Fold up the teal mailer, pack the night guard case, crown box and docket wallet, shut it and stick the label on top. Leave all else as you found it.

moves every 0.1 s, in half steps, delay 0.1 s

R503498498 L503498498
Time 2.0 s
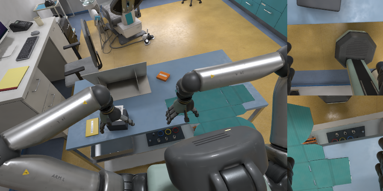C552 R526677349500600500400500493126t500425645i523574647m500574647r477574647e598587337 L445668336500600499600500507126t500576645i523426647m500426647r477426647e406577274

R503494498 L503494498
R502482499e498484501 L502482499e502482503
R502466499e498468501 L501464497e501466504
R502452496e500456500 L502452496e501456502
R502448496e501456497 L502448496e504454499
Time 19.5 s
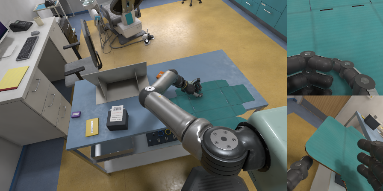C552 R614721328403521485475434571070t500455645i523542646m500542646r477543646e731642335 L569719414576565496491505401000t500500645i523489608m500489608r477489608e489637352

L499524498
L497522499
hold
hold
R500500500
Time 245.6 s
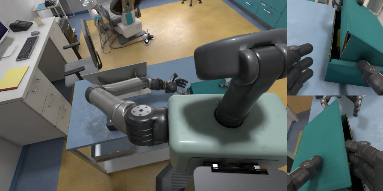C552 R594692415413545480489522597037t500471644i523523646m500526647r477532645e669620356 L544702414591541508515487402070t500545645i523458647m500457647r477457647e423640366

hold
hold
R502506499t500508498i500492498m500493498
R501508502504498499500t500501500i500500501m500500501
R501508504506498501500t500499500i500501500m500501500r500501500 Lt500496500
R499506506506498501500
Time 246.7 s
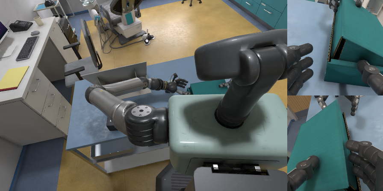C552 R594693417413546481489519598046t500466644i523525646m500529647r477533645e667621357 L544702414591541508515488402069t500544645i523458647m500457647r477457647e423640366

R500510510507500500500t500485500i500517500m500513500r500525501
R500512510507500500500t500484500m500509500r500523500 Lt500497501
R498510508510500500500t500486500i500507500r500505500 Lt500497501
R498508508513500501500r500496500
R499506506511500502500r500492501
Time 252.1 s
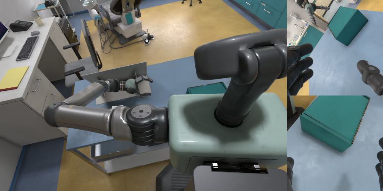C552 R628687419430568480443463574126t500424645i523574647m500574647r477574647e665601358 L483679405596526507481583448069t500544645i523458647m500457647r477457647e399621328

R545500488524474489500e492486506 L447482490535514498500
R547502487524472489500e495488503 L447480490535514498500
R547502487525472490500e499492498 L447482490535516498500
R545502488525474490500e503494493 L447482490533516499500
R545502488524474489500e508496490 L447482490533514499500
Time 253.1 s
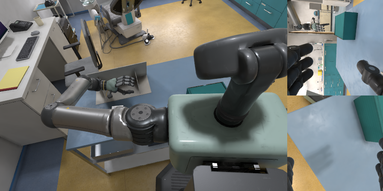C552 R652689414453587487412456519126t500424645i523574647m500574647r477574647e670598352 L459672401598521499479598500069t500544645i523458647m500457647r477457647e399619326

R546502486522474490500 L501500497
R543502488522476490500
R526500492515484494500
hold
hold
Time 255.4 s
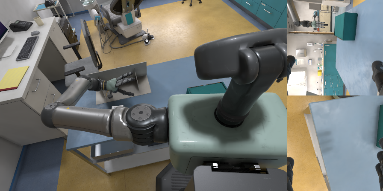C552 R664689411463593496408463491126t500424645i523574647m500574647r477574647e676598342 L459672401598521499479598500126t500571646i523406636m500427647r477403634e399618326

Lt500503499
Lr500496496 B498503500
Lr500497497 B493513501
B486526503
Lr500497497 B480538504
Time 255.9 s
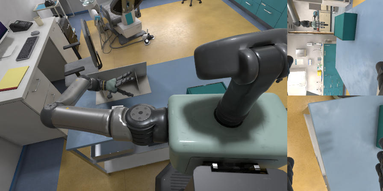C552 R662690410462593496408462491126t500424645i523574647m500574647r477574647e674598341 L458672400598521499479598500126t500575645i523397629m500426647r477399631e396618324

B475546504
B473550505
B474549505
B477543504
B482533503
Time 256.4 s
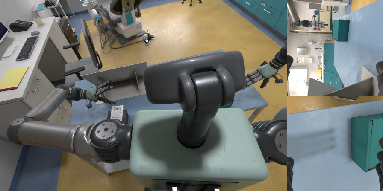C552 R633689400463593496408463489126t500424645i523574647m500574647r477574647e648598332 L429672386598520501480598500126t500576645i523397629m500426647r477399631e371618310

B488521502
R507504500
hold
hold
hold
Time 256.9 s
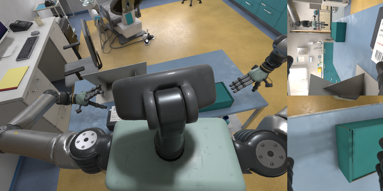C552 R623689396463593496408463489126t500424645i523574647m500574647r477574647e637598329 L419672381598521501479598499126t500576645i523397629m500426647r477399631e360619305

hold
hold
hold
hold
hold
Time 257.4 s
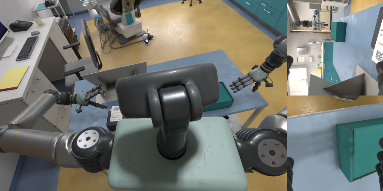C552 R623689396463593496408463489126t500424645i523574647m500574647r477574647e637598328 L419672381598521501479598499126t500576645i523397629m500426647r477399631e360618305

L487506502t500498500m500502500r500498498
L467514505t500494500m500506500
L462516509t500491500m500509500
L465516509t500490500m500510500
L467516508t500490500m500510500
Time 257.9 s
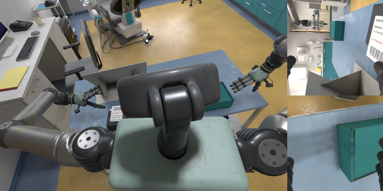C552 R623689397463593495408463489126t500424645i523574647m500574647r477574647e637598328 L414674383598521501479598499121t500570645i523397629m500432647r477400632e362619310

L467514508t500492500m500510500
L467514508t500493499m500511499
R501498497 L468516510t500494499m500511499
L472516509501500502500t500494500m500511500
L476516507t500493500m500511500
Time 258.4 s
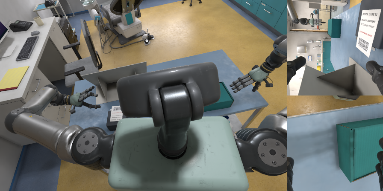C552 R623689397463593495408463489126t500424645i523574647m500574647r477574647e637598328 L405679385598521502479598499095t500559645i523397629m500446647r477400632e366617323

L481516504t500492500m500511500
L486518505t500491500m500512500
L492520503t500491500m500512500
L497520502t500491500m500512500
L499518503t500491500m500512500
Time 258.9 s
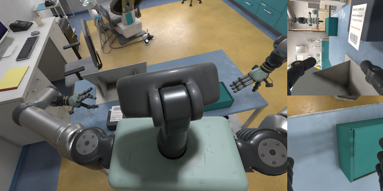C552 R623689397463593495408463489126t500424645i523574647m500574647r477574647e637598328 L399685388598521501479598500067t500549645i523397629m500464646r477400632e368618329

L501518502t500491500m500505500
L502518503t500491500m500505500
L502518503t500490500m500504500
L504520502t500489499
L503520501t500488499m500502500
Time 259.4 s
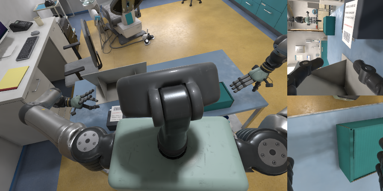C552 R623689397463593495408463489126t500424645i523574647m500574647r477574647e637598328 L399690389598521501479598500046t500538645i523397629m500474646r477400632e370622332

L503518501t500495499i500501501m500509498r500498498
L504516502t500499500i500501500m500500501r500497497
L506516501t500498500m500499500
L506514501m500501500r500497497
L507512500t500490498i500500499m500513495r500499499
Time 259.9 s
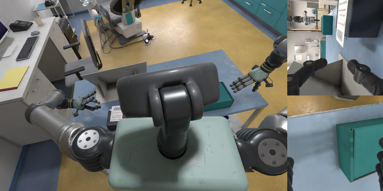C552 R623689397463593495408463489126t500424645i523574647m500574647r477574647e637598328 L400695390598521501479598500032t500528645i523400632m500479647r477401632e372626334

L509512499t500498500i500496496m500498500r500497497
L509510499t500499500m500495501r500497498
L511510498
L511508498t500501501r500496496
L512508497
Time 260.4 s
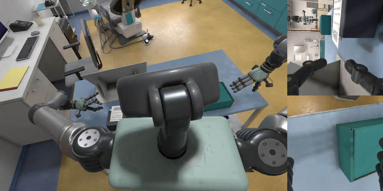C552 R623689397463593495408463489126t500424645i523574647m500574647r477574647e637598328 L401699391598521501479598500027t500524644i523403634m500479646r477400632e373629335

L512508497
L511508498
L512508499
L512508499
L512508497e511512509
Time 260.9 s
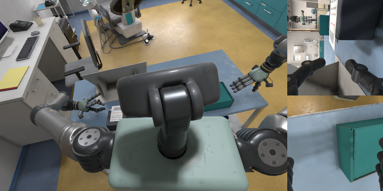C552 R623689397463593495408463489126t500424645i523574647m500574647r477574647e637598328 L404702390598522501478598500030t500525645i523402633m500477646r477397629e374631335

L511508498e510512510
L509504499
L503500498499500498500
L501498497
hold
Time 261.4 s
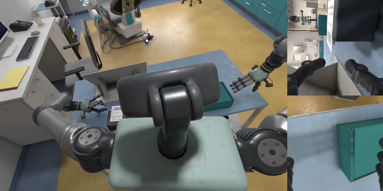C552 R623689397463593495408463489126t500424645i523574647m500574647r477574647e637598328 L407704391598521502479598499030t500525645i523402633m500477646r477397629e375633336

L502498496
L514498495
L525498495
L531498496
L531498496
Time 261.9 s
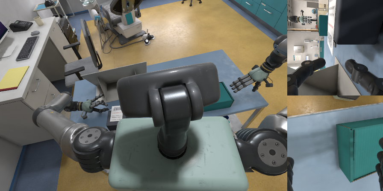C552 R623689397463593495408463489126t500424645i523574647m500574647r477574647e637598328 L410704390598521502479598499030t500525645i523402633m500477646r477397629e374634335

L527498496
L525498495
L524500496
L525500498
L525498498
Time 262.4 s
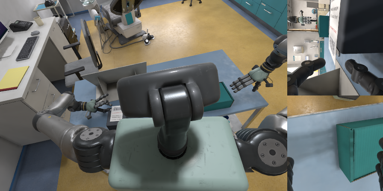C552 R623689397463593495408463489126t500424645i523574647m500574647r477574647e637598328 L417704390598521502479598499030t500525645i523402633m500477646r477397629e373638331

L524498496e495510482
L514498495e497504488
L503496498
hold
hold
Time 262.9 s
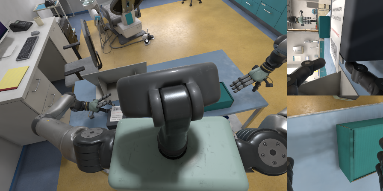C552 R623689397463593496408463489126t500424645i523574647m500574647r477574647e637598328 L421704390598521501479598499030t500525645i523402633m500477646r477397629e372640328

Lt500498500m500501500
Lt500495500m500504500
Lt500495500
Lt500495500m500504500
Lt500495500m500504500
Lt500495500m500504500
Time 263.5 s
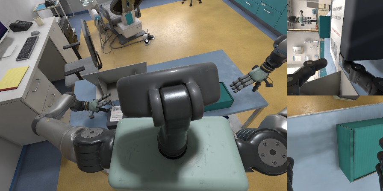C552 R623689397463593495408463489126t500424645i523574647m500574647r477574647e637598328 L421704390598521501479598499023t500521645i523402633m500480646r477397629e372640328

Lt500495500m500504500
Lt500495500m500504500
Lt500495500m500504500
Lt500495500m500504500
Lt500495500m500505500
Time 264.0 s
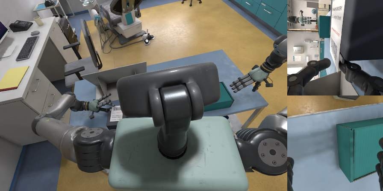C552 R623689397463593495408463489126t500424645i523574647m500574647r477574647e637598328 L421704390598521501479598499010t500514645i523402633m500486646r477397629e372640328

Lt500495500m500505500
Lt500495500m500505500
Lt500496500m500505500
Lt500499500m500503500
Lt500496498i500496496m500506497r500502502
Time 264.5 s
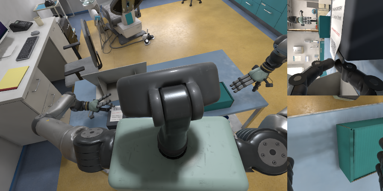C552 R623689397463593495408463489126t500424645i523574647m500574647r477574647e637598328 L421704390598521501479598499000t500508645i523402633m500492647r477397629e372640328

Lt500492496i500499499m500512494r500504504
Lt500489495i500503502m500515492r500506505
Lt500490495i500505504r500506505
Lt500489495i500505503m500516493r500506505
L501490494i500503502r500506505
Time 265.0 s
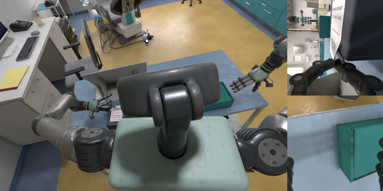C552 R623689397463593495408463489126t500424645i523574647m500574647r477574647e637598328 L421704390598521501479598499000t500507645i523407637m500493646r477403634e372640328

L500480493m500515493r500507505
L499472491r500506504
L500470490i500498499
L500468486r500505503
L500464483r500505503
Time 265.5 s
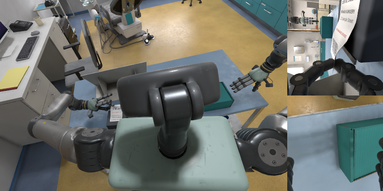C552 R623689397463593495408463489126t500424645i523574647m500574647r477574647e637598328 L421699389598521502479598500000t500506645i523413641m500493646r477411640e370638324

L500460483
L501458480
L501454477r500503501
L502454474
L503452469502498499500
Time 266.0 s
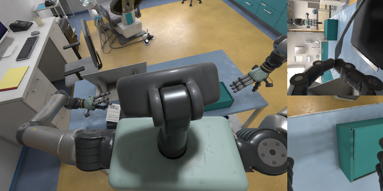C552 R623689397463593495408463489126t500424645i523574647m500574647r477574647e637598328 L421688385598521501479598499000t500506645i523411640m500493646r477416643e365634314

L507454468r500504502
L524464479e486452461
L543474492500498500500e491464477
L562484506e498498494
L575496514
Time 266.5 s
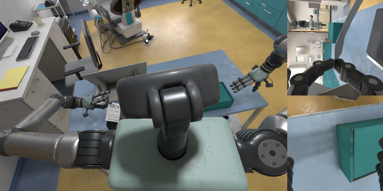C552 R623689396463593496408463489126t500424645i523574647m500574647r477574647e637598328 L427678379598522502478598500000t500506645i523411640m500493646r477421645e360623303

L578498519501498497500
L577498518
R499500496 L579498516500498500500
R499508496 L581498515501496502500
R501530494e502526506 L577498518
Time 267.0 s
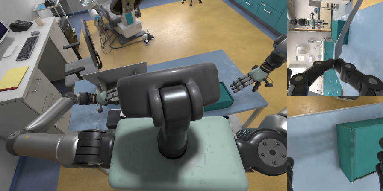C552 R623689397463593495408463489126t500424645i523574647m500574647r477574647e637598328 L448677384598521503479598499000t500506645i523411640m500493646r477421645e363634306

R503548493 L578498519500498500500
R502538496 L580498518
L577498518500498500500
L577498518
L576498516500498500500
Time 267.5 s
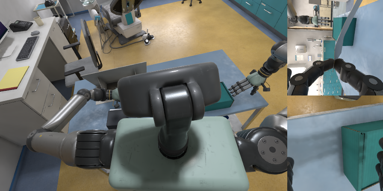C552 R624698396463593495408463489126t500424645i523574647m500574647r477574647e638603329 L470677390598521505479598499000t500506645i523411640m500493646r477421645e369648314

L577498518
L580498518500498500500
L577498518
L579500516501498502500
L579498516
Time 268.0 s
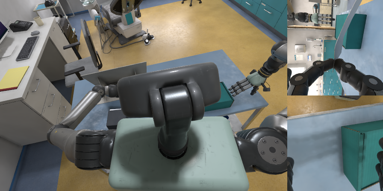C552 R624697396463593496408463489126t500424645i523574647m500574647r477574647e638603329 L492677395598521506479598498000t500506645i523411640m500493646r477421645e380660325

L577498518500496500500
L577498518
R498498497 L577498518
L574498517
L574498517500498500500
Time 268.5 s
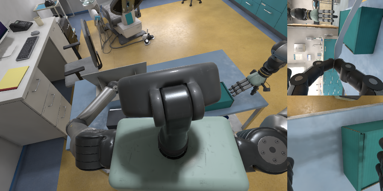C552 R624697396463593495408463489126t500424645i523574647m500574647r477574647e638603329 L514677401597521507479598498000t500506645i523411640m500493646r477421645e395668337

L579498516
L576496516
L576498516500496500500
L577496518
L577498518
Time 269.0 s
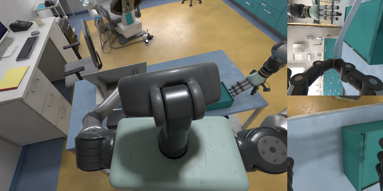C552 R624697396463593495408463489126t500424645i523574647m500574647r477574647e638603329 L536677406597521509479598498000t500506645i523411640m500493646r477421645e412671347

L576496519
L576498516500498500500
L576498516
L578498515
L573498515501496502500
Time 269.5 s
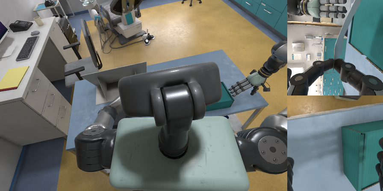C552 R624697396463593495408463489126t500424645i523574647m500574647r477574647e638603329 L557677411597521510479598497000t500506645i523411640m500493646r477421645e431671355

L568504512
L558510504
L539522490
L525530480
L510522486
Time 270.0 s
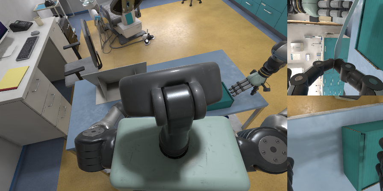C552 R624698396463593495408463489126t500424645i523574647m500574647r477574647e638603329 L574679414597522511479598497000t500506645i523411640m500493646r477421645e446670358

L500506493
hold
hold
hold
hold
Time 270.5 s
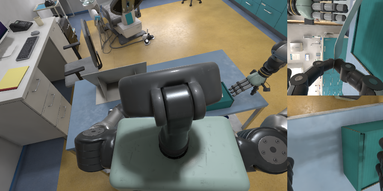C552 R624697396463593496408463489126t500424645i523574647m500574647r477574647e638603329 L577683412597522512479598497000t500506645i523411640m500493646r477421645e447672357

R496496498 L496498498
R494496499 L494496499
hold
hold
hold
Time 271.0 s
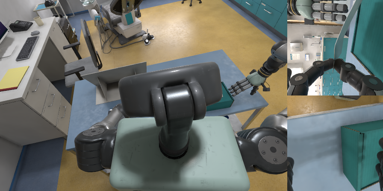C552 R623697396463593495408463489126t500424645i523574647m500574647r477574647e638603329 L576683412597522512479598497000t500506645i523411640m500493646r477421645e447671357

R483498492 L492504496502494499500
R469500490 L486510493500490500500
R462498490e507514493 L484514491500490500500
R463498489e505518497 L488512493501492497500e490510490
R464502490500502500500e503510498 L494516495e495506493
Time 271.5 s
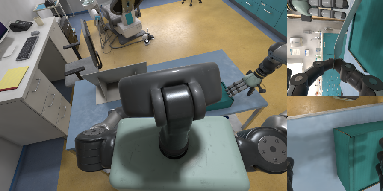C552 R617697395463593496408463489126t500424645i523574647m500574647r477574647e639604327 L574686411596521518479598496000t500506645i523411640m500493646r477421645e444675354

R464502490 L496516498500498500500
R464500490 L498516497
R466502492 L499512496
R470506491 L500508493
R473510492 L499504491
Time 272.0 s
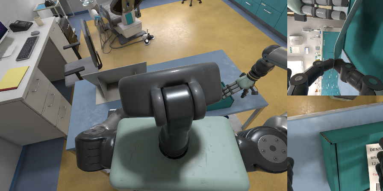C552 R608699393463593496408463489126t500424645i523574647m500574647r477574647e641606325 L574690411596521519479598496000t500506645i523411640m500493646r477421645e443677352

R477514494 L498502489
R479518495 L497502492
R481520496 L499500491
R482520495 L499498491
R485518496 L498498489
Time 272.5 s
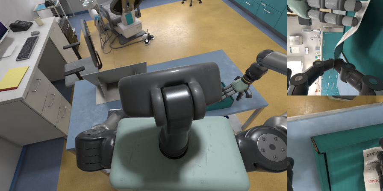C552 R603703392463593496408463489126t500424645i523574647m500574647r477574647e640608325 L574691409596521519479598496000t500506645i523411640m500493646r477421645e443678351

R488518496 L499498491
R493518497
R498520497500500500500
R498520497m500496501r500498501 L499498498
R497520495i500496501m500495502
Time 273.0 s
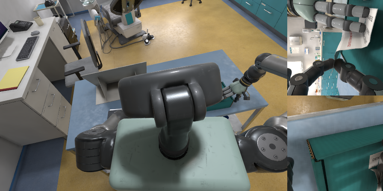C552 R601707392461592496409460489126t500424645i523577645m500578645r477577645e640610326 L574691408596521519479598496000t500506644i523411640m500493646r477421645e443678350

Ri500494502m500493503r500495502
R495516496i500493503m500491504r500494503
Ri500492504m500490504r500492503
Ri500491504m500489504
Ri500490504m500488505r500491503
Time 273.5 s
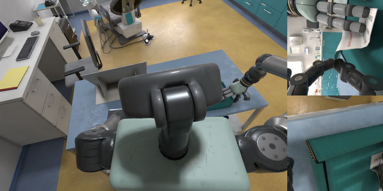C552 R601708392458591496410458489126t500424645i523578645m500579644r477578645e640611326 L574691408596521519479598496000t500506644i523411640m500493646r477421645e443678350

Ri500489504m500488505r500491503
Ri500489504m500487505r500491504
Ri500489504m500487505r500491504
R499516496m500486505r500491504 L500500500
Ri500489505m500486505r500490504
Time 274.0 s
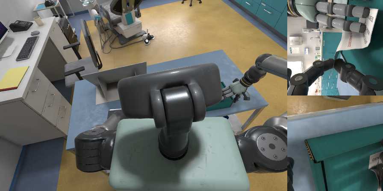C552 R601708392457590496410457489126t500424645i523576645m500577645r477576646e640611327 L574691407596521519479598496000t500506644i523411640m500493646r477421645e443678350

Ri500489505m500485506
Ri500488505
Rm500485505r500490503
Ri500488504m500485505r500490503
Ri500488504m500484505 Lt500495498m500508497
Ri500488504 Lt500501500m500501500
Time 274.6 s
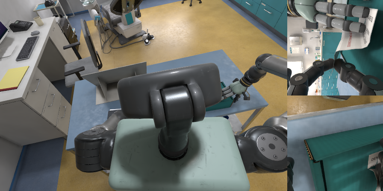C552 R600707392457590496410457489126t500424645i523575646m500575646r477574646e640611327 L574691408596521519479598496000t500506644i523411640m500493646r477421645e443678350

Ri500488504 Lm500499500
Lt500501500
Lt500501500m500499500
Ri500488504m500484505 Lt500502500m500499500
Lt500506500i500499499m500495500r500498499
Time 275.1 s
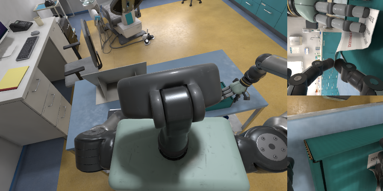C552 R600707392457590496410457489126t500424645i523574647m500575646r477574646e640611327 L574691408596521519479598496000t500507645i523411640m500491647r477421645e443678350

Lt500512500i500493495m500492500r500488493
Lt500517500m500489500r500486492
Lt500518500i500492494r500486492
Lt500515500i500494495r500487491
Ri500487504m500483505r500492504 Lr500490492
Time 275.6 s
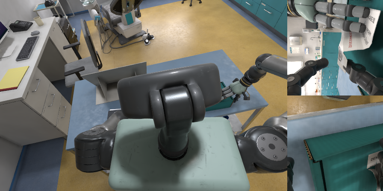C552 R600707392457590496410457489126t500424645i523574647m500575647r477573647e640611327 L574691407596521519480598496024t500523644i523404635m500481647r477406637e443678350

Rm500483504 L498502501i500496497r500494495
Lt500504500i500496496
Rr500492503 Lt500502500r500496496
Lt500501500i500497497
L497504502t500499500i500497498r500498498
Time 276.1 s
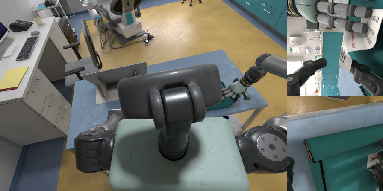C552 R600707392457590496410457489126t500424645i523574647m500573646r477574647e640611327 L574690408596521519479598496031t500528645i523400631m500480647r477400631e444678351

Rr500493502 L496500505t500498500r500496496
Rm500485505 L494498509t500497500r500496496
L495494513t500496501
L496494519t500496501
Rr500493502 L497494524t500496501
